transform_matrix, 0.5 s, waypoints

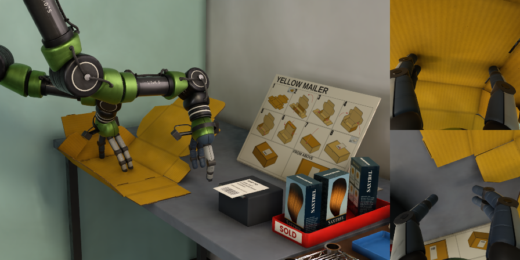R 572 -248 857, 11 8 -99, 24 97 11, 65, tips 0 -42 145, 12 40 146, -12 41 147. L 451 66 817, 19 0 -98, -9 100 -1, 126, tips 0 76 145, 12 -76 146, -12 -74 146. Base. Camera -318 -1533 1398, 54 80 -27, 83 -56 0
right matrix: -0.965 0.237 0.110 0.572 0.246 0.966 0.081 -0.248 -0.087 0.106 -0.991 0.857; gripper: 0.065; thumb: 0.000 -0.042 0.145; index: 0.012 0.040 0.146; middle: -0.012 0.041 0.147
left matrix: -0.977 -0.085 0.193 0.451 -0.086 0.996 0.003 0.066 -0.193 -0.014 -0.981 0.817; gripper: 0.126; thumb: 0.000 0.076 0.145; index: 0.012 -0.076 0.146; middle: -0.012 -0.074 0.146
base: 0.000 0.000 0.000

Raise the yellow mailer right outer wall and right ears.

right matrix: -0.959 0.234 0.160 0.596 0.236 0.972 -0.007 -0.219 -0.158 0.031 -0.987 0.832; index: 0.012 0.040 0.147; middle: -0.012 0.040 0.147
left matrix: -0.978 -0.085 0.190 0.450 -0.084 0.996 0.015 0.068 -0.191 -0.002 -0.982 0.808; gripper: 0.119; thumb: 0.000 0.074 0.146; index: 0.012 -0.069 0.149
